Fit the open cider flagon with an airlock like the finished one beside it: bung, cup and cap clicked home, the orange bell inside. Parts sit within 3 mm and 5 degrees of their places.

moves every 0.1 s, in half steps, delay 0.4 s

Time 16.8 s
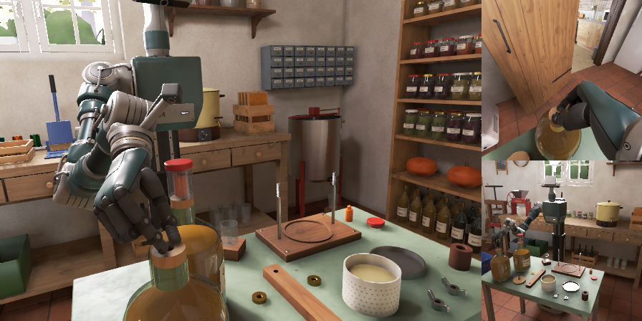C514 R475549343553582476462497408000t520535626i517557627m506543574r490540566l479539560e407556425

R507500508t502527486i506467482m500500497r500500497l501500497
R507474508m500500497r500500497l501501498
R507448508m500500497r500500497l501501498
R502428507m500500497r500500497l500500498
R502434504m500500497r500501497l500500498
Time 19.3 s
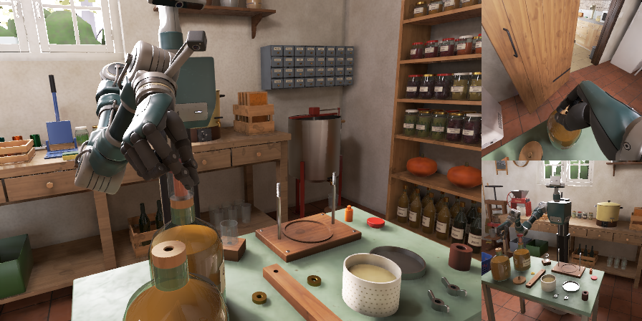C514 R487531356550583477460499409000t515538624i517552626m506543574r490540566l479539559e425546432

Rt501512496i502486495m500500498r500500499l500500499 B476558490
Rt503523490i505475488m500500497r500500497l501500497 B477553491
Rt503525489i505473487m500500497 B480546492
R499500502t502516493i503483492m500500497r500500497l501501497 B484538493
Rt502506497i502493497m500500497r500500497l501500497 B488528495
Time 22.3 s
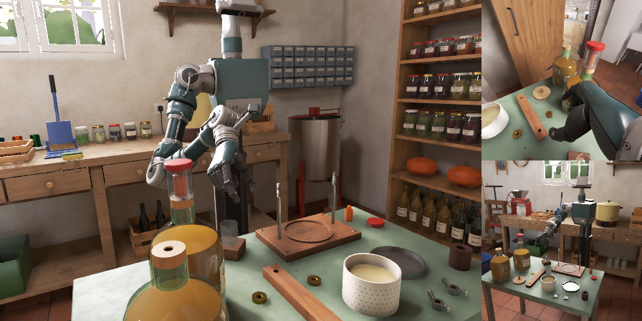C514 R500566426545583467448494415044t515507624i515587626m506544574r490540566l479539560e435572506

R452544567503492495500
R468534546502492497500
R486522524e464478528
R499514509503498499500e482490509
R502512504
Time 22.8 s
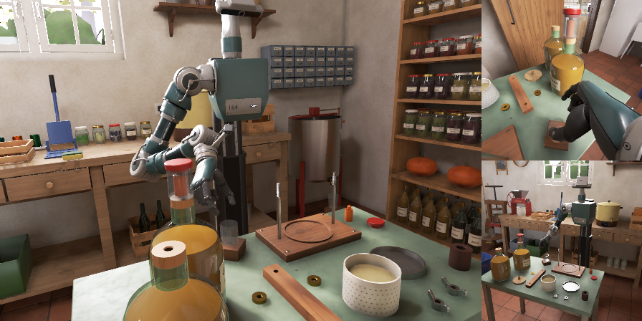C514 R486580445550582471452498412044t515507624i515586625m506544574r490540566l479539560e413569531

hold
hold
R502500501
hold
hold
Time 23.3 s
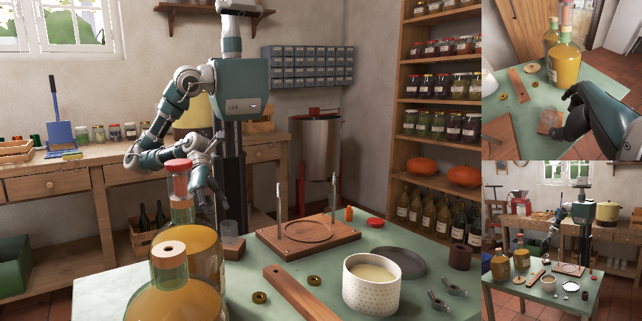C514 R484584449552582474455500411044t515507624i515586625m506544574r490540566l479539560e409566535

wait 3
R502498501
hold
hold
R502500501
hold
R503500499t500503500i500497500
R511508495t500504500i500495500m500500499
R518516491498500499500t501510500i501489500m500500498r500500498l500500498
R522524489t500502500i500498500m500499500r499500500l500501500
R521530490t500499500i500503500m500500501r500500501l500500501
R517532492m500500501r500500501l500500501
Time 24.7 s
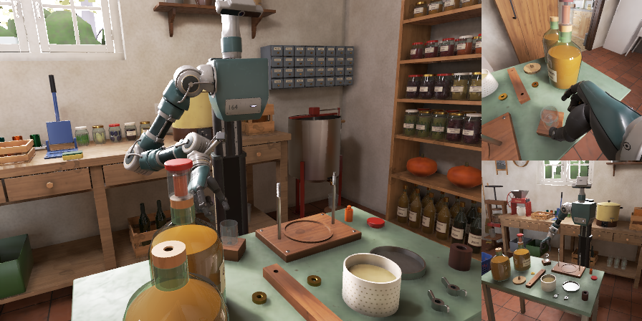C514 R485585448552582474455500411040t515509624i515584625m506544574r490540566l479539560e410567535

R512528496t500502500i500497500
R508518498t500505500
R504510501t500505500i500495500
Rt500505500i500496500
Ri500496500
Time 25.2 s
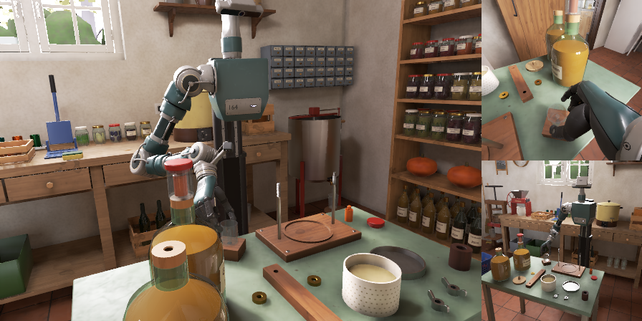C514 R490593445552581474455500411035t515512624i515581625m506544574r490540566l479539560e415571535

Rt500504500i500496500
Rt500502500i500498500
Rt501510499i501491499m500500498r500500498l500500498
Rt502517497i502484497m500500497r500500497l501500497
Rt502518497i502482497m500500497r500500497
Rt501519496i502481496m500500497r500500497l501501497
Rm500500497r500500497
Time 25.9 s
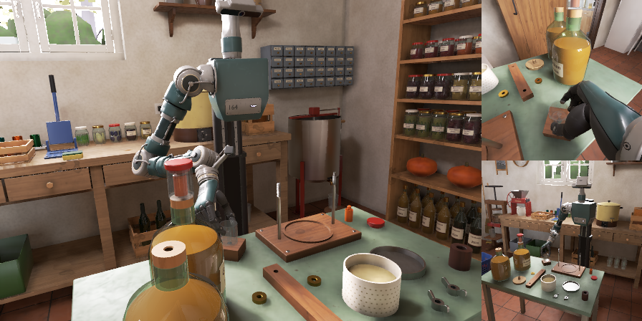C514 R490593445552581473455500411028t515517624i515576625m506544574r490540566l478539559e416571535

R502488501m500500497r500500497l500500498
R502476501m500500497r500500497l500500498
R501460503e491494482
R502446501m500500497r500501497l500501498e492492473
R505434489e502496458
R510424475t502519496m500500497l500501498e516500441
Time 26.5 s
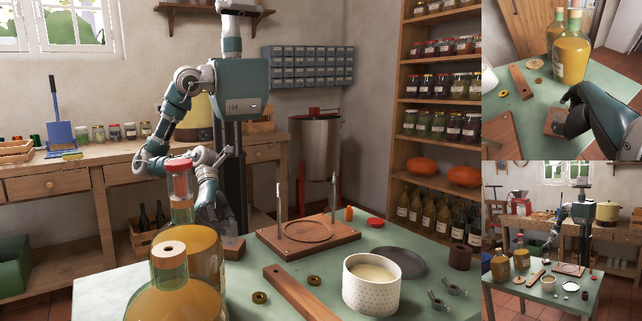C514 R490592445552581473455500411026t515518624i516575625m506544568r490540561l479540555e416571534

R514416461500502500500m500501498r500501499e529502423
R516412452500504500500e542498410
R517410446499506502500e549492403
R518412442499508502500m500501499r499501499l500501499
R516416438499510502500
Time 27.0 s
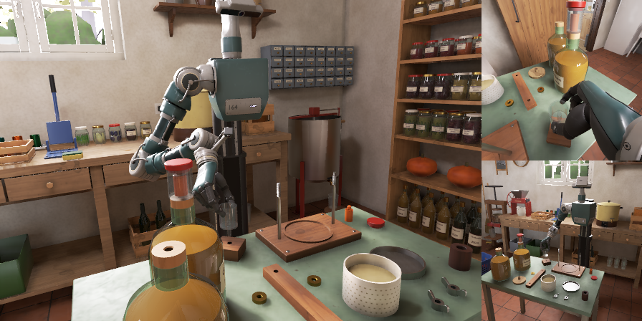C514 R491576441552581473454500411026t515518624i516575625m506544564r490541557l478541552e418571521

R514420437500512500500
R510422432500514500500
R507424430499514502500
R503428425499514502500e540448423
R498434421500516500500e533444430
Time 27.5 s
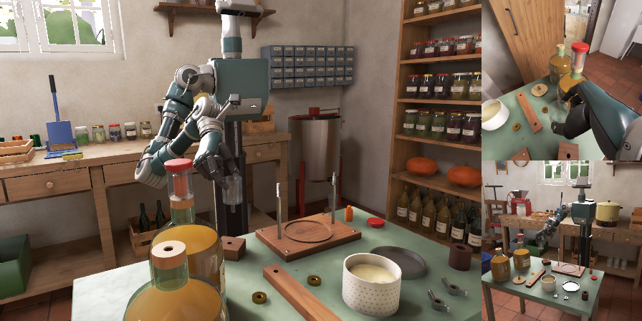C514 R495551423549581469447500415027t515518624i516575625m506546563r490542556l478542551e433566496

R489442417500518500500
R481448414499518502500
R472458413497516501500
R466466411498514499500
R456478412498512499500
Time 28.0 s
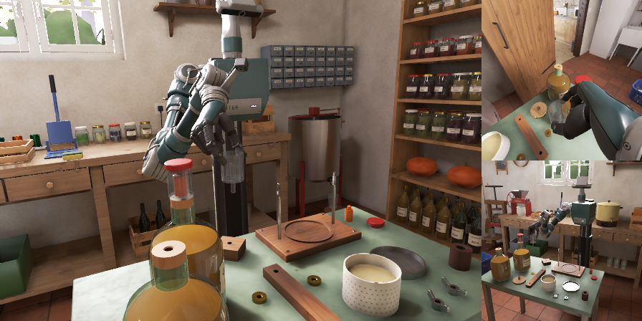C514 R495533401544582463436500424027t515518624i516575625m506546563r490542556l478542551e445553476

R449486412497510501500
R442496414497508501500
R440504418498506499500e486462481
R441510423498504499500
R445514431
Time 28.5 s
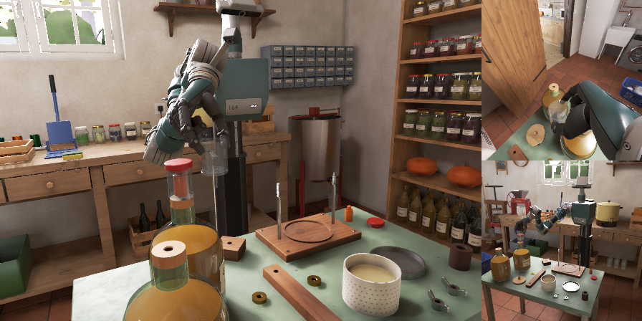C514 R486525379540582458428500431027t515518624i516575625m506546563r490542556l478542551e448541467

R457514446
R469512460
R483508476
R494502491
R500500500
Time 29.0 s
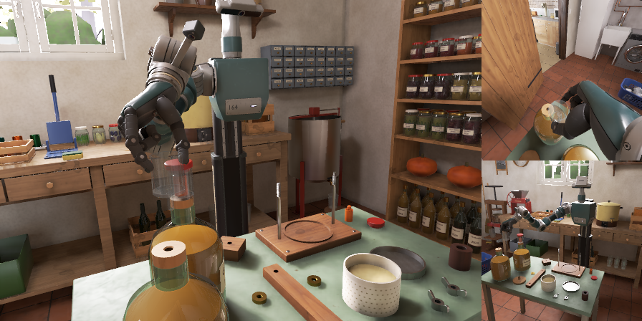C514 R470528357539582457425500434027t515518624i516575625m506546563r490542556l478542551e446532462

R502500501
hold
hold
hold
hold
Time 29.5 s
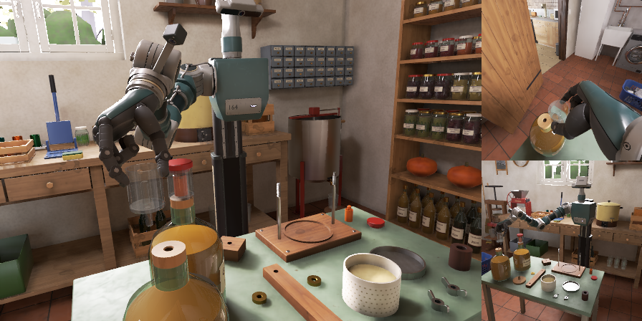C514 R467529353538581456425500434027t515518624i516575625m506546563r490542556l478542551e446530462

hold
R501498506
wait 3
R512498493
R522498481
R530498474
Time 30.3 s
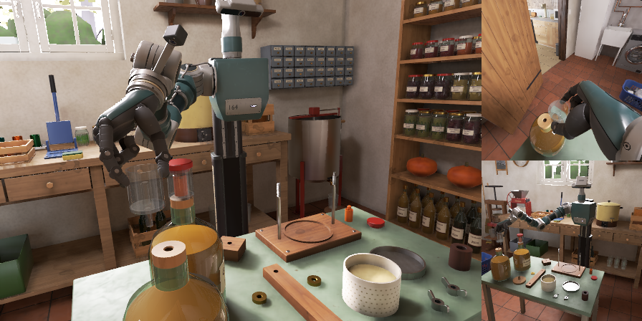C514 R467529353538581456425500434027t515518624i516575625m506546563r490542556l478542551e446531462

R531500473t503518496r500501500
R527504475
R520506482
R511508491
R508508496
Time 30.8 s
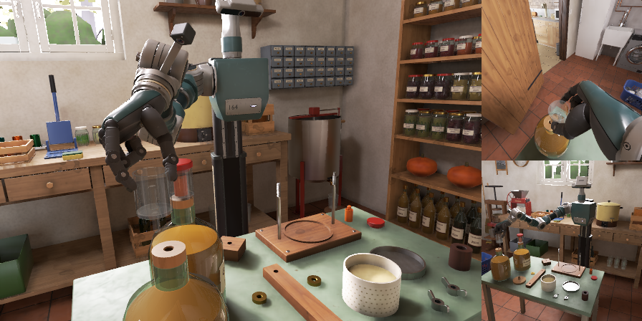C514 R473530347538582457425500434027t516518624i516575625m506546563r490543556l478542551e451526459

R506510499
R503510502
R502514504
R501516506
R501518506
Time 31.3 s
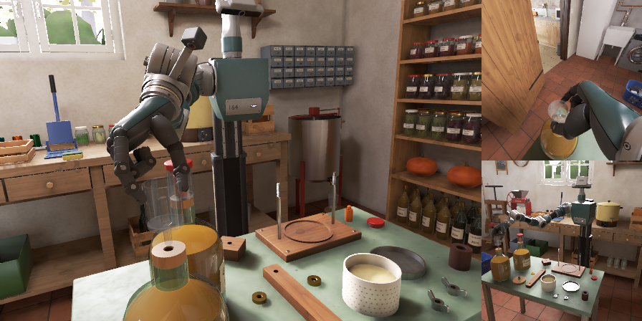C514 R476532344538581457425500434027t516518624i516575625m506546563r490543556l478542551e455523458

R502520504
R502520504
R502518504t500518497
R502512504
R502506504
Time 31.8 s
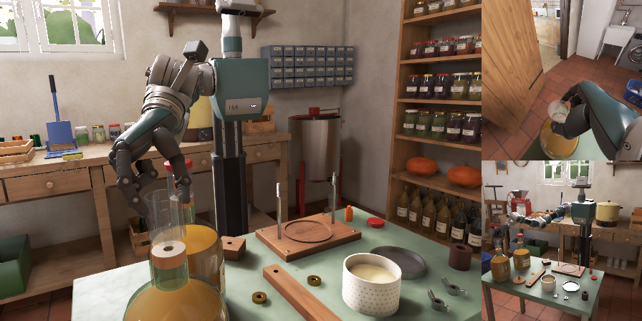C514 R476537344538581456425500434027t516518624i516575625m506546563r490543556l478542551e455526459

hold
hold
Rt501509499i501490499
Rt499500500i500499500
Rt500499500i500501500
Rt500498500i500501500
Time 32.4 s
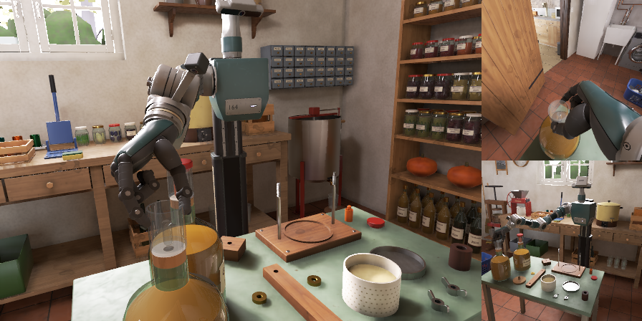C514 R476540344538581456425500434029t515517624i516576625m506546563r490543556l478542551e455527459

Rt500498500i500502500
Rt500497500i500502500
Rt500496500i500505500m500499504r500498503l500498503
Ri500503500m500499506r500499503l500499503
Rm500500506r500498507l501498506
Rm500500506l501499503
R501492503i499500500m500499505r500500504
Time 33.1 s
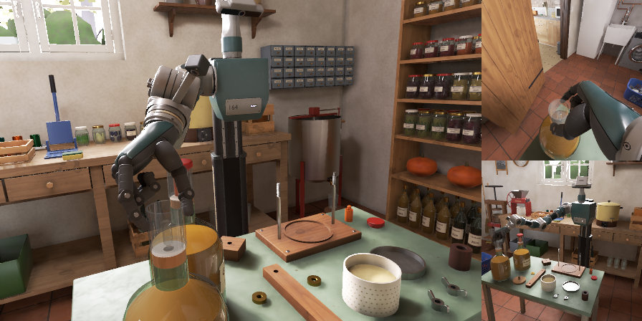C514 R476540344538581457425500434035t515513624i516581625m506545565r490542558l478541552e455527459

R501480503m500499504r500500502l500500502
R501468503m500499503r500500502
R499464502
R500470500t499506500i500494500r500499502l501499502
R502482501t499511500i500489500
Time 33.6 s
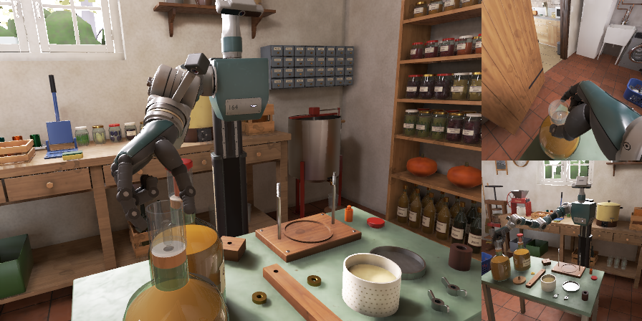C514 R476539344538581456425500434036t515512624i515581625m506544573r490541564l478540556e455526459

R502488504t500512500i501488500
R501492506t501502500i501496500
Rt501512497i501487497m500500498r500501498l500501499
R501500503t500502500i500497500m500501500r500501500l500501500
R501502503t500507499i500492499m500500499r500500499
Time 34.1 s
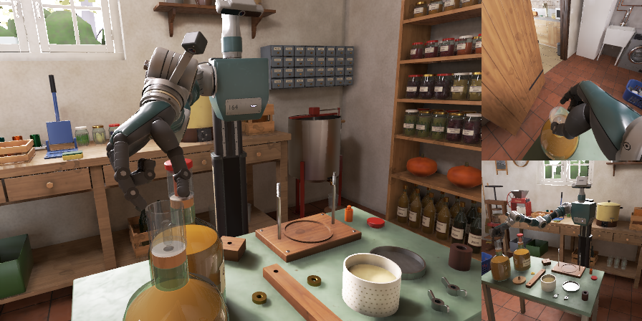C514 R476533343538581457425500434022t515521625i515572626m506543574r490540566l479539559e455523458

R502504504t501515496i502484495m500500498r500500497l500500498
R502504504t500501500i500499500m500500501r500499500l500500501
R502504504t499494502i499508502r500500501
R502508504t499490503
R501516506
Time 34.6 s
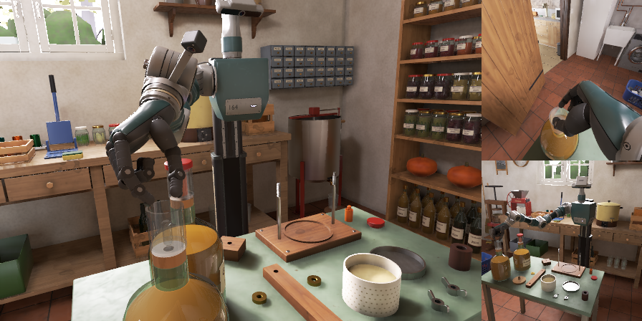C514 R476533344538581457425500434005t516531623i516559624m506543573r490540565l479539559e455523458

R499522504
R498532503t499497500i499504500
R498536503i499506501
R498538503t497493501i498509502
R498532503t496489502i498512503
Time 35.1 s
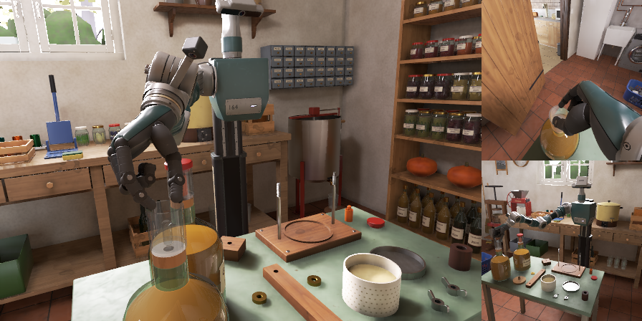C514 R476535344539581456425499434008t517530624i516562624m506544574r490540566l478539560e455525459

R499530504t495486503i497515503
Rt494484503i496517503
R501528503504500501500t493482503i496520503
Rt493480503i496521503
R501532503t492478503i496523503
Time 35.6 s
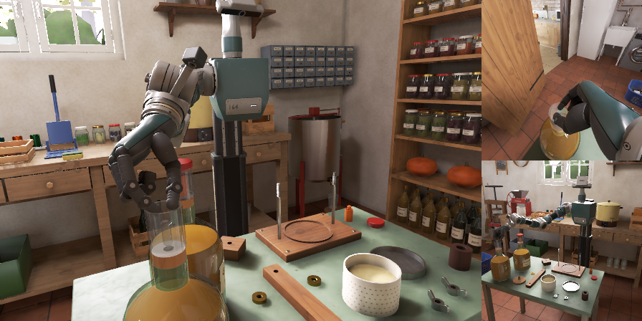C514 R475537344539580455425499434001t519535622i517558623m506544574r490540566l478539560e455527459

R502540504t491476502i495525502
R502546504t491474502i495527502
R501548503t490472502i495529502
R498550506t489470502i494531503
Rt489468501i494533502
R498550503t488467501i494535502
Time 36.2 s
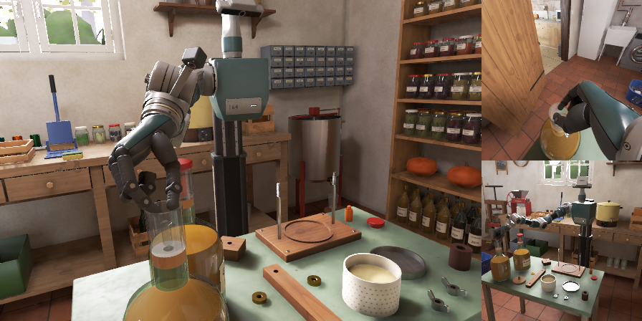C514 R476538344539580454425498433001t518535623i516558623m506544574r490540566l478539560e455527459

Rt488466501i494536501
Rt487464502i493538501
R498540503t487461501i494541500e493506503
R498522503t486460501i493542500
R499498502t486458500i494544499
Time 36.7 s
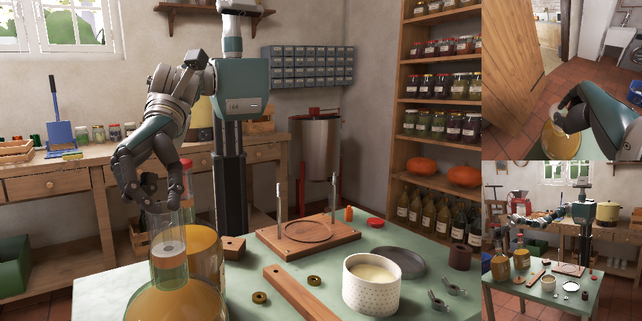C514 R476538344539580453425498433000t518536621i516559624m506544575r490540566l478539560e455527459

R501466503t485458500
R511456515502496501500t487460499i495542498
R533452537497492501500
R554478566500488500500t499486500i500507499
R568494578500486500500t508517502i503477502
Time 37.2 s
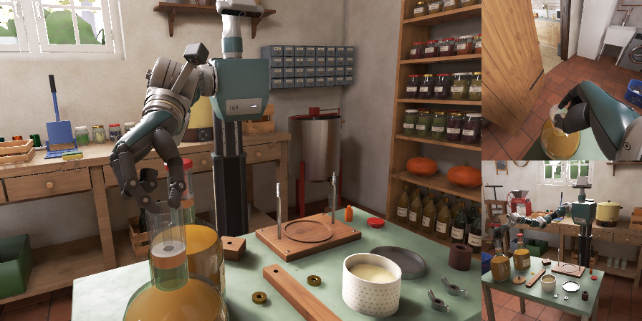C514 R476536344539582457425501434005t513533622i515562625m506544575r490540566l478539560e455524458

R568506585500486500500t510524502i504473502
R565512590500488500500t509519500i503481500e492554526
R562514593501488498500
R558516596501488498500t502504500
R557518597502490501500
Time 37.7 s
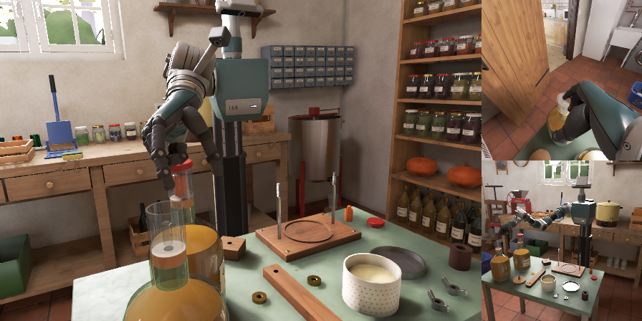C514 R491531361543581460433499426030t512516625i514577626m506544574r490540566l478539560e454534462

R555518596502490501500
R553520597501490498500
R550522597501490498500
R549524599502492501500e503536531
R549524599502492501500e503534531
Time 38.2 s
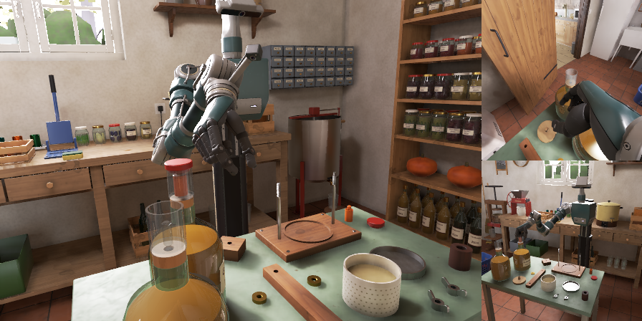C514 R504534384546581464439500421021t515522624i515572626m506544574r490540566l478539560e454548470

R549526599500492500500e506534533
R547526598500492500500
R547526598502492501500
R545528596503492499500e511530534
R545530596501492498500e494518520
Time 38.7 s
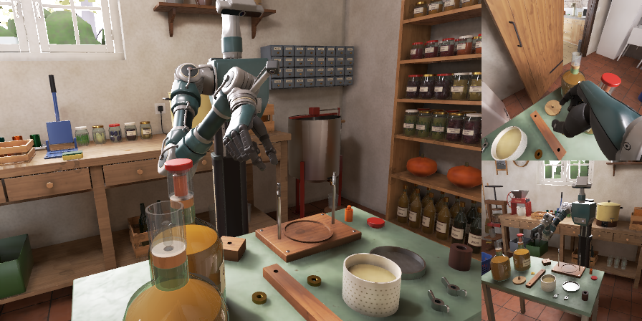C514 R517541409549581468445500417021t515522624i515572626m506544574r490540566l478539560e455558480

R544530598500492500500e495514518
R543532597502490501500e508520527
R547532595502490501500e518524534
R548534593500492500500e518524537
R548536593500492500500e520524538
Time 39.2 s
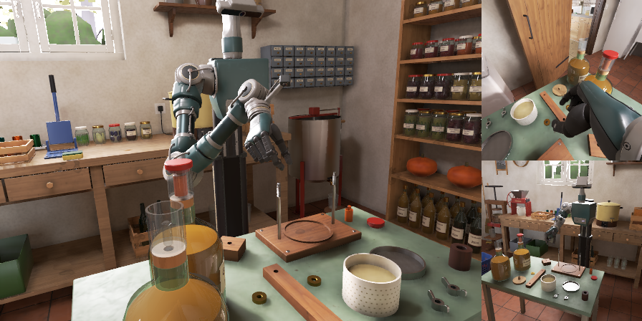C514 R530549438551581472451500413021t515522624i515572626m506544574r490540566l478539560e456565487

R546538592500490500500e520524538
R550540590500490500500e523524545
R552542587500488500500e526524554
R556544584502488501500e524522550
R557546580502488501500e522516542
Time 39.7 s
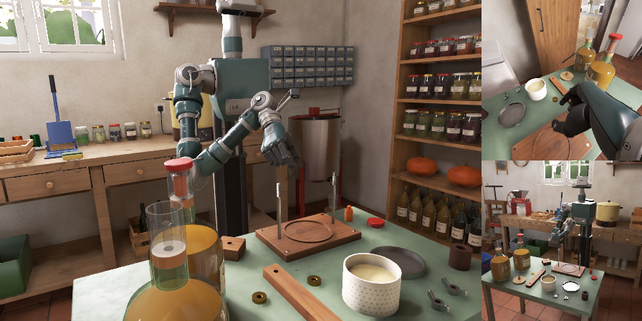C514 R541558460553581475458500409021t515522624i515572626m506544574r490540566l478539560e461571497

R561548573500486500500e520512535
R566554567500484500500e519510530
R571558559500482500500e520506524
R573558545501480498500e522502517
R572556530501480498500e521494490
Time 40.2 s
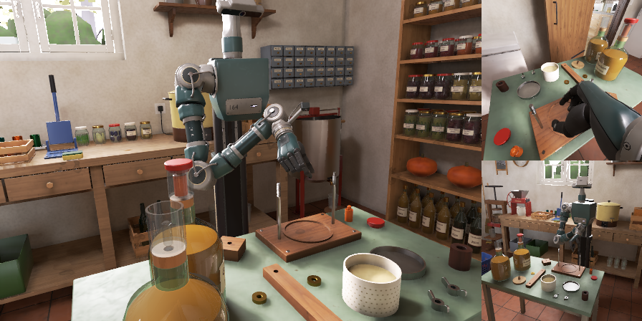C514 R556570482555581482468500405021t515522624i515572626m506544574r490540566l478539560e468576509

R565552515500482500500e522482461
R552544502500486500500e519476450
R535530495500492500500e514478459
R517518497500496500500e509486470
R507508500e503490478
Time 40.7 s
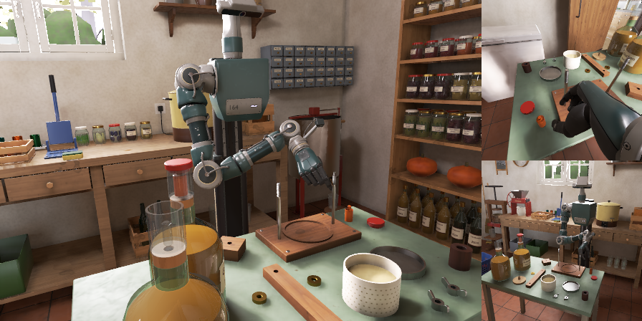C514 R576586492557581492486500401021t515522624i515572626m506544574r490540566l478539560e474576509

Re501490481
R500500500
hold
hold
hold
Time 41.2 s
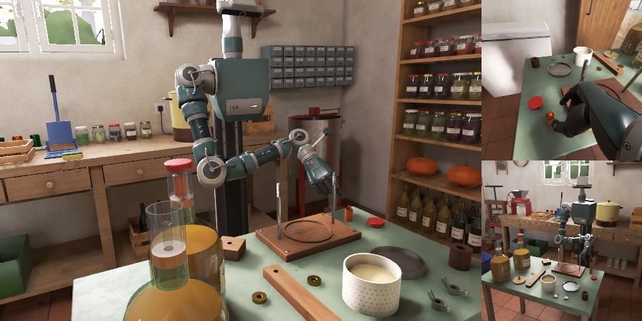C514 R580590492558581493488500401021t515522624i515572626m506544574r490540566l478539560e477572502

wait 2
R500500500
hold
R499502502
R499500502
hold
R502500501t500502500i500497500e501496491
R512508501t500504500i500494500e510488482
R521518497t500505500e519484476
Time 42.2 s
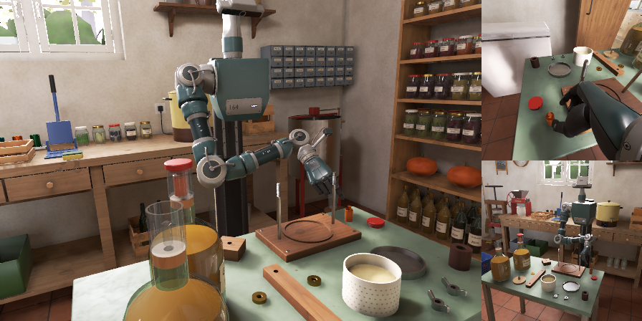C514 R580590491558581493488500401021t515522624i515572626m506544574r490540566l478539560e476571501

R527526496t500505500i500496500e519488486
R524532497t500505499i500495499m500500499l501500499e516496501
R520530499t500501500i500499500m499500500l501500500e512500508
R514528500t500503499i500496499m500500499l500500499e507502507
R507520500t500501500i500499500m500500501l500499500
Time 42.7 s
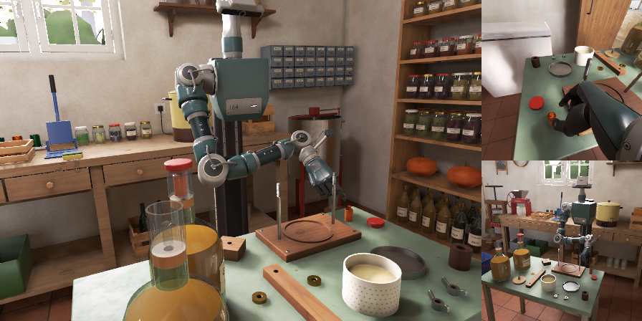C514 R583593491558581493488500401014t515526625i515567626m506544574r490540566l478539560e479569498

R502510501t500504500i500496500
R501504503
Rt500503500i500496500
Rt500503500i500495500
Rt500503500
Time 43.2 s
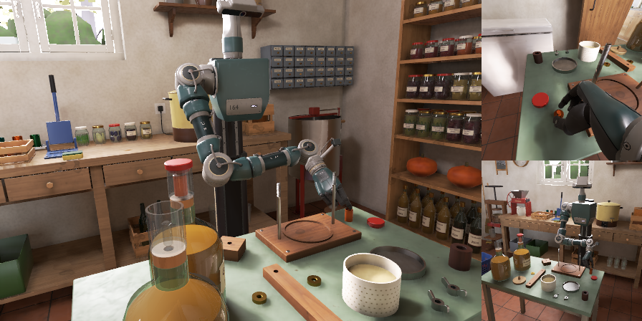C514 R587600490558581493488500401008t515530624i516563625m506543574r490540566l479539559e481569499

Rt500504500i501495500
Rt500502499i501497499m500500499
Rt500506498i501493497m500500497r500500498l500501498
Rt501511496i502489495r500500497l501500497
R500498500i501490496m500500497l501501497
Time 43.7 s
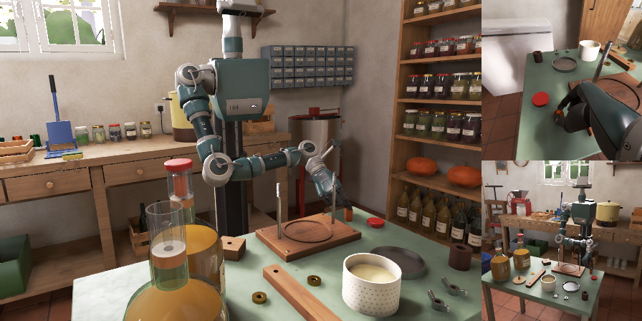C514 R587600490558581493488500401002t515534624i516558626m506544575r490540566l479539559e481569500

R500490500m500500497r500500497l501501497
R499482502m500500497r500500497
R492476504m500500497l500500498
R482472505m500500497r500500497l500500498
R462458503500504500500e476498486
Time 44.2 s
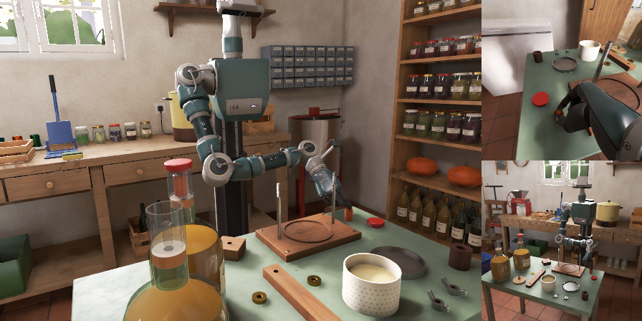C514 R587600490558581493488500401001t515535624i516557625m506544571r490540563l479540556e481569500

R440444500500506500500m500500497r500501497l500501498e463498480
R424436491498506499500e451498476
R415436483498506499500m500500497l500501498e444498476
R414438473500508500500m500500497r500501499e440492474
R416442464500508500500e442488472
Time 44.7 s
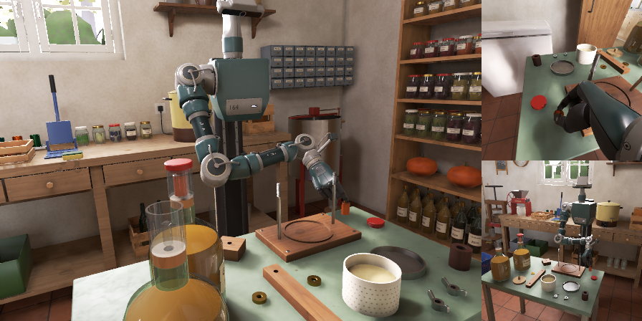C514 R579590490558581492486500401001t515535624i516557625m506544567r490540559l479540553e477569497

R421442453500508500500e441484469
R422444447500508500500t501511497m500501499r499501499l500501500e441480469
R427446440500508500500e441476469
R429448437499508502500e441472469
R433448432499508502500e442468472
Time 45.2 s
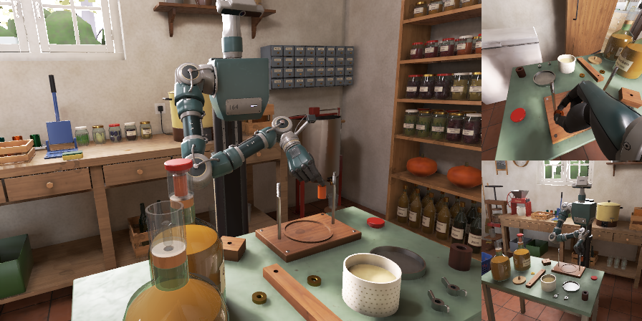C514 R559575483558581488481500402001t515535624i516557625m507544563r490542557l478541551e461567490

R438450428500508500500e440466474
R440454425500508500500e442466475
R442456422499508502500e444464479
R443456420499508502500e446462483
R447456418500508500500e448462484
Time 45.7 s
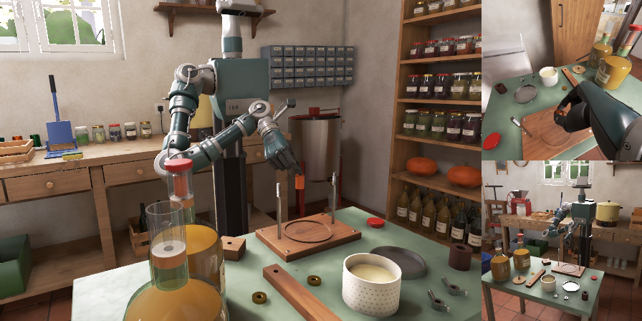C514 R537559463557581484473500404001t515535624i516557625m507545562r490542556l478542551e445559482

R448458416500508500500e452462484
R449460415498510499500e457464488
R449462415497510501500
R451462413499508502500
R451462413500508500500
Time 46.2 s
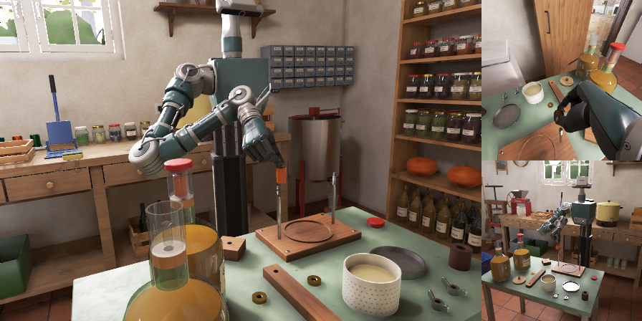C514 R523549443555581481467500406001t515535624i516557625m507545562r490542556l478542551e431549477

R452464411500510500500
R452466411500510500500
R453466410498510499500e487466487
R450468410498512499500
R450468410499512502500
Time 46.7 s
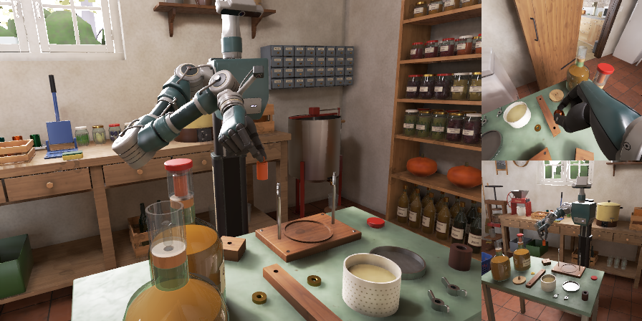C514 R509539419554581476459500409001t515535624i516557625m507545562r490542556l478542551e424540474

R452470411499512502500
R452472411500512500500
R449474412500512500500
R446474412497514501500
R442476414497516501500
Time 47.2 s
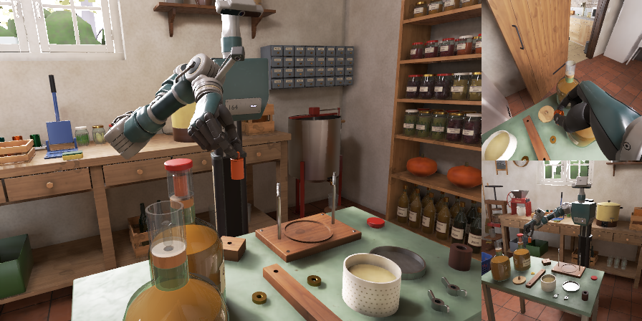C514 R494530391551581471450500413001t515535624i516557625m507545562r490542556l478542551e423532470

R441478416499516502500e517462478
R441482423499516502500
R441486433499518502500
R450490449498516499500
R460494463497514501500
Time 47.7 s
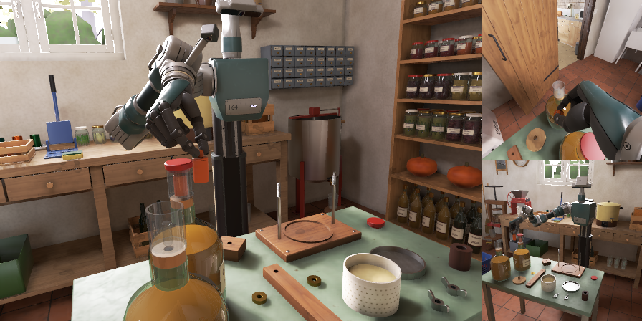C514 R480524369547581466441501420001t515535624i516557625m507545562r490542556l478542551e428524464

R476498479499510502500
R491496492
R500498500
hold
hold
